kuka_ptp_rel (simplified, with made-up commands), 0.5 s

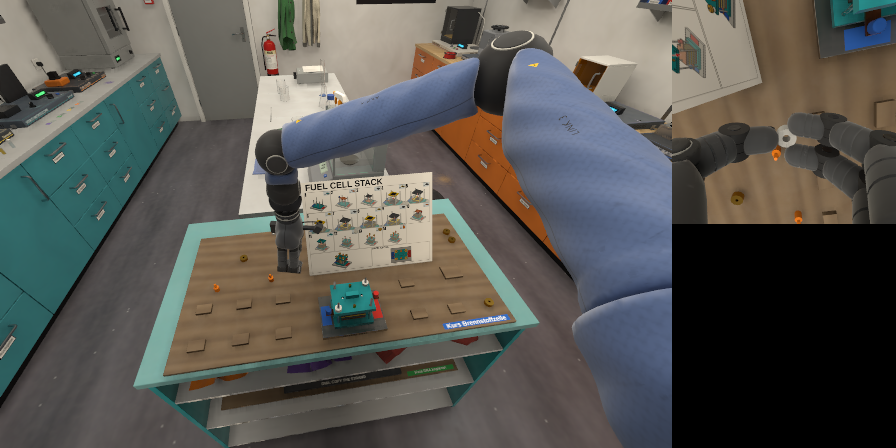R joints 101 12 -111 105 -69 4 11, 683 78 124, 2 1 -100, -99 17 -2, 6, tips 0 -17 158, 15 12 160, -15 12 160. Torso joints 778. Base. Head -4 42. Camera 142 -9 760, 74 -5 -67, -6 -100 0

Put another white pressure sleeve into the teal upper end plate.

PTP_REL {A1 2.22, A2 8.60, A3 0.58, A4 13.45, A5 -1.57, A6 -2.14, A7 23.35}
GRIP(3.8)
